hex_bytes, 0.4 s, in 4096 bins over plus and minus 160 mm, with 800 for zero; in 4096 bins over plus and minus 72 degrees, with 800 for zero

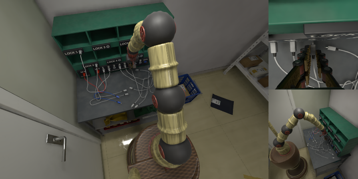R -25 804 696, -7 96 27, 97 0 25, 12. Base. Camera 1694, 0 87 50, 100 0 0

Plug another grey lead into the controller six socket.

7CA7FF7E48037C37F1FFD800800800
